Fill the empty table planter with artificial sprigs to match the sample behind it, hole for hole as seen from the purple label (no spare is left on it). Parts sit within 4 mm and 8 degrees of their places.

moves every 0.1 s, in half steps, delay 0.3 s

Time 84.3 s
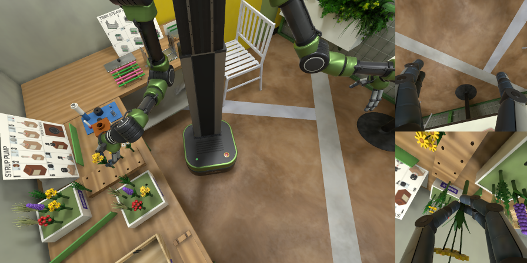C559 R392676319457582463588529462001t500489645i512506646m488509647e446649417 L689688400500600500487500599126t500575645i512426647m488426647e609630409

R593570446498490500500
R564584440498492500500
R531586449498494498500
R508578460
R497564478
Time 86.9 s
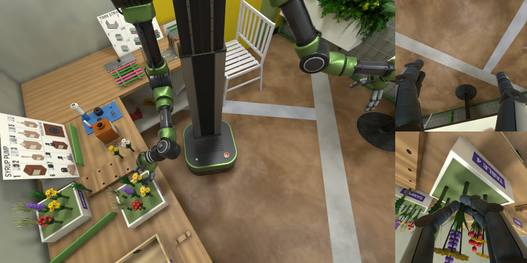C559 R422702305462582457592527470001t500489645i512506646m488509647e446649409 L689688400500600500487500599126t500575645i512426647m488426647e609630409

R498514502
R498514502
R498514500
R498514500t500502500m500494498
R498514502
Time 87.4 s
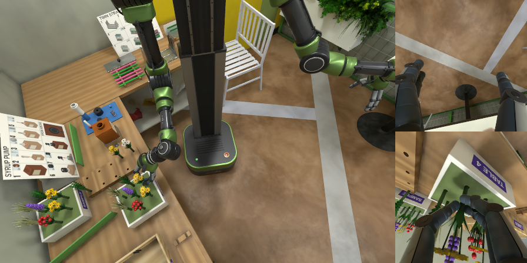C559 R422705306462582457592527470001t500489645i512506646m488509647e446649408 L689688400500600500487500599126t500575645i512426647m488426647e609630409

R498512502
hold
hold
hold
Rm500496498
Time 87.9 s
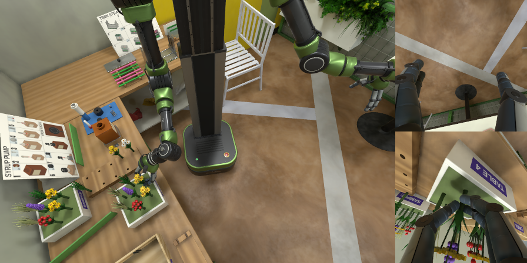C559 R422708306462582457592527470001t500489646i512506646m488509647e446649408 L689688400500600500487500599126t500575645i512426647m488426647e609630409

Rt500501500m500499500
Rt500499500i500501500m500501500
Rt500498500i500503500m500502500
Rt500496500i500504500m500504500
Rt500495500i500505500m500505500
Rt500492499i500510500m500510499
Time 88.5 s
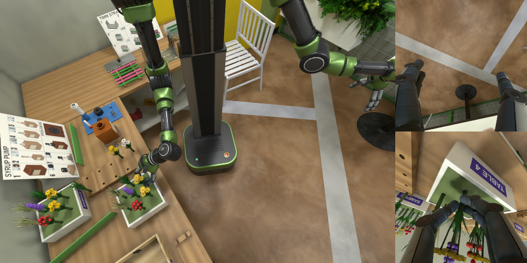C559 R422708306462582457592527470003t500488646i512506646m488510648e446649408 L689688400500600500487500599126t500575645i512426647m488426647e609630409

Rt500494499i500510500m500508499
Ri500507501m500505500
Rt500499500i500504501m500502500
R499500504
R508494513
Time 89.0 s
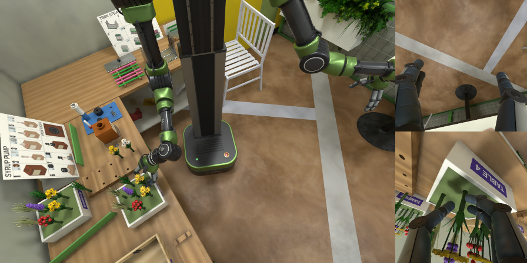C559 R422708306462582457592527470019t500480645i512516646m488518647e446649408 L689688400500600500487500599126t500575645i512426647m488426647e609630409

R520488525
R534478539
R544468552
R552456561
R556448566500500502500
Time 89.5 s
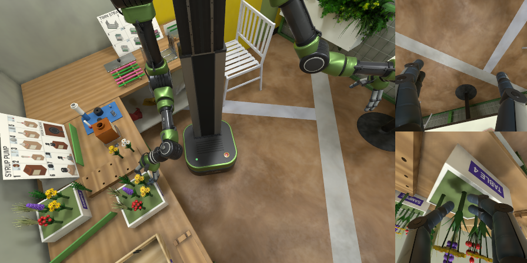C559 R423708307462582457592527470023t500479645i512519647m488520647e446649409 L689688400500600500487500599126t500575645i512426647m488426647e609630409

R552448561
R544450550502500502500
R532458538
R525466529
R515478518
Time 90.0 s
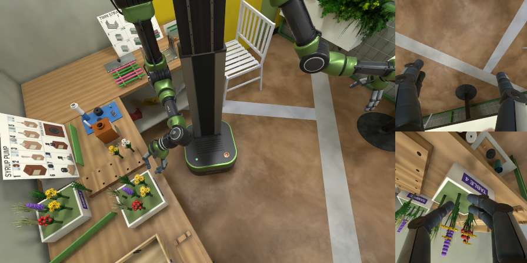C559 R435698319461582457591528470023t500479645i512519647m488520647e443649418 L689688400500600500487500599126t500575645i512426647m488426647e609630409

hold
hold
hold
hold
hold
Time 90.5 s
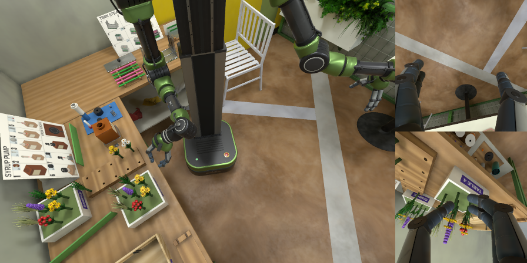C559 R439693324461582458591528471023t500479645i512519647m488520647e441649421 L689688400500600500487500599126t500575645i512426647m488426647e609630409

hold
hold
hold
hold
hold
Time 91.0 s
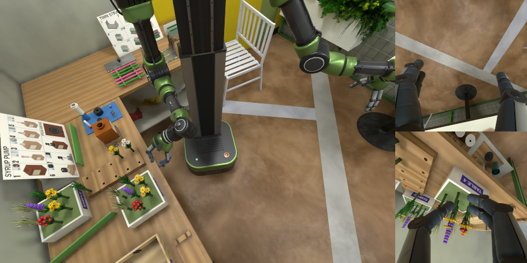C559 R439693324461582458591528471023t500479645i512519647m488520647e441649421 L689688400500600500487500599126t500575645i512426647m488426647e609630409

hold
hold
hold
hold
hold
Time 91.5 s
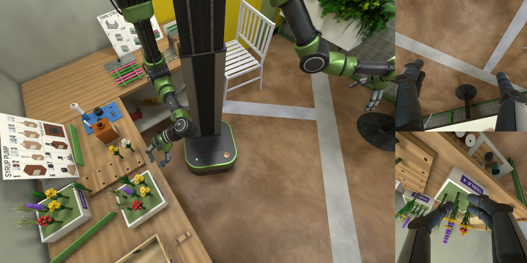C559 R439693324461582458591528471023t500479645i512519647m488520647e441649421 L689688400500600500487500599126t500575645i512426647m488426647e609630409

done
